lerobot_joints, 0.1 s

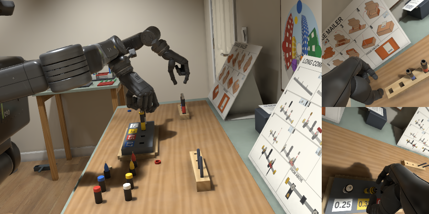R joints 105 11 -89 92 74 -96 107, 494 33 103, -15 15 -98, 89 -42 -20, 16, tips 18 25 107, 17 68 108, 6 44 74, -10 40 66, -21 39 59. L joints 97 51 -75 74 72 -72 23, 644 355 139, 0 0 -100, -100 0 0, 13, tips 15 -27 125, 15 -67 125, 6 -43 74, -10 -40 66, -21 -39 60. Torso joints 230. Base. Camera 581 -996 371, -2 97 -24, 100 0 -10
{"right_j1.pos": 105.3, "right_j2.pos": 10.6, "right_j3.pos": -89.3, "right_j4.pos": 92.3, "right_j5.pos": 74.2, "right_j6.pos": -96.0, "right_j7.pos": 106.8, "right_grip.pos": 16, "right_thumb_x.pos": 17.6, "right_thumb_y.pos": 25.3, "right_thumb_z.pos": 106.7, "right_index_x.pos": 17.2, "right_index_y.pos": 68.2, "right_index_z.pos": 107.8, "right_middle_x.pos": 6.3, "right_middle_y.pos": 43.6, "right_middle_z.pos": 74.0, "right_ring_x.pos": -9.7, "right_ring_y.pos": 40.0, "right_ring_z.pos": 65.5, "right_little_x.pos": -21.4, "right_little_y.pos": 38.9, "right_little_z.pos": 59.2, "left_j1.pos": 96.8, "left_j2.pos": 50.7, "left_j3.pos": -74.6, "left_j4.pos": 74.0, "left_j5.pos": 71.9, "left_j6.pos": -71.6, "left_j7.pos": 23.0, "left_grip.pos": 14, "left_thumb_x.pos": 15.2, "left_thumb_y.pos": -26.8, "left_thumb_z.pos": 124.8, "left_index_x.pos": 15.2, "left_index_y.pos": -67.0, "left_index_z.pos": 125.4, "left_middle_x.pos": 6.2, "left_middle_y.pos": -43.2, "left_middle_z.pos": 73.7, "left_ring_x.pos": -9.8, "left_ring_y.pos": -40.1, "left_ring_z.pos": 66.0, "left_little_x.pos": -21.5, "left_little_y.pos": -38.6, "left_little_z.pos": 59.8, "t1.pos": 230.3, "forward.pos": 0.0, "left.pos": 0.0, "turn_left.pos": 0.0}

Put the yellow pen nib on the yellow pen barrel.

{"right_j1.pos": 105.4, "right_j2.pos": 10.6, "right_j3.pos": -89.3, "right_j4.pos": 92.3, "right_j5.pos": 74.2, "right_j6.pos": -96.0, "right_j7.pos": 106.8, "right_grip.pos": 18, "right_thumb_x.pos": 17.6, "right_thumb_y.pos": 23.3, "right_thumb_z.pos": 110.2, "right_index_x.pos": 16.2, "right_index_y.pos": 71.2, "right_index_z.pos": 112.8, "right_middle_x.pos": 6.3, "right_middle_y.pos": 43.6, "right_middle_z.pos": 73.9, "right_ring_x.pos": -9.7, "right_ring_y.pos": 39.8, "right_ring_z.pos": 65.5, "right_little_x.pos": -20.7, "right_little_y.pos": 39.0, "right_little_z.pos": 58.8, "left_j1.pos": 96.8, "left_j2.pos": 50.6, "left_j3.pos": -74.6, "left_j4.pos": 74.0, "left_j5.pos": 71.9, "left_j6.pos": -71.6, "left_j7.pos": 23.0, "left_grip.pos": 13, "left_thumb_x.pos": 15.3, "left_thumb_y.pos": -26.9, "left_thumb_z.pos": 124.8, "left_index_x.pos": 15.1, "left_index_y.pos": -66.7, "left_index_z.pos": 125.3, "left_middle_x.pos": 6.6, "left_middle_y.pos": -43.6, "left_middle_z.pos": 73.2, "left_ring_x.pos": -9.9, "left_ring_y.pos": -40.1, "left_ring_z.pos": 65.8, "left_little_x.pos": -21.2, "left_little_y.pos": -38.8, "left_little_z.pos": 59.1, "t1.pos": 230.3, "forward.pos": 0.0, "left.pos": 0.1, "turn_left.pos": 0.0}
